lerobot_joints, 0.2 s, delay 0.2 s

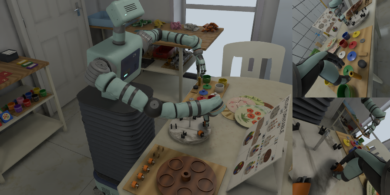R joints 73 12 -46 46 119 -100 -53, 535 29 793, 0 0 -100, -50 86 0, 12, tips 13 21 105, 13 54 105, 6 37 53. L joints -25 74 27 113 116 -66 -19, 359 451 860, 0 0 -100, -79 62 0, 32, tips 13 -18 104, 20 -62 105, 5 -62 105. Torso joints 203. Base. Camera 819 -1021 1637, -44 72 -53, 87 48 -7
{"right_j1.pos": 73.0, "right_j2.pos": 12.5, "right_j3.pos": -45.8, "right_j4.pos": 46.0, "right_j5.pos": 119.5, "right_j6.pos": -99.9, "right_j7.pos": -53.2, "right_grip.pos": 15, "right_thumb_x.pos": 13.0, "right_thumb_y.pos": 21.3, "right_thumb_z.pos": 104.5, "right_index_x.pos": 12.6, "right_index_y.pos": 54.4, "right_index_z.pos": 105.4, "right_middle_x.pos": 5.8, "right_middle_y.pos": 37.4, "right_middle_z.pos": 53.1, "left_j1.pos": -24.7, "left_j2.pos": 73.6, "left_j3.pos": 26.8, "left_j4.pos": 112.9, "left_j5.pos": 116.2, "left_j6.pos": -66.2, "left_j7.pos": -18.7, "left_grip.pos": 39, "left_thumb_x.pos": 12.8, "left_thumb_y.pos": -17.5, "left_thumb_z.pos": 104.1, "left_index_x.pos": 19.9, "left_index_y.pos": -61.7, "left_index_z.pos": 105.0, "left_middle_x.pos": 5.5, "left_middle_y.pos": -61.9, "left_middle_z.pos": 105.3, "t1.pos": 203.5, "forward.pos": 0.0, "left.pos": 0.0, "turn_left.pos": 0.0}

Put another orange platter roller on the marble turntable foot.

{"right_j1.pos": 72.4, "right_j2.pos": 13.1, "right_j3.pos": -45.9, "right_j4.pos": 47.5, "right_j5.pos": 118.9, "right_j6.pos": -99.0, "right_j7.pos": -51.8, "right_grip.pos": 17, "right_thumb_x.pos": 12.8, "right_thumb_y.pos": 20.2, "right_thumb_z.pos": 104.5, "right_index_x.pos": 12.5, "right_index_y.pos": 55.5, "right_index_z.pos": 105.4, "right_middle_x.pos": 5.8, "right_middle_y.pos": 37.5, "right_middle_z.pos": 53.1, "left_j1.pos": -24.7, "left_j2.pos": 73.7, "left_j3.pos": 26.8, "left_j4.pos": 112.9, "left_j5.pos": 116.2, "left_j6.pos": -66.1, "left_j7.pos": -18.7, "left_grip.pos": 40, "left_thumb_x.pos": 12.9, "left_thumb_y.pos": -17.6, "left_thumb_z.pos": 104.2, "left_index_x.pos": 19.9, "left_index_y.pos": -61.1, "left_index_z.pos": 104.9, "left_middle_x.pos": 5.5, "left_middle_y.pos": -62.1, "left_middle_z.pos": 105.4, "t1.pos": 203.5, "forward.pos": -0.1, "left.pos": 0.1, "turn_left.pos": 0.0}
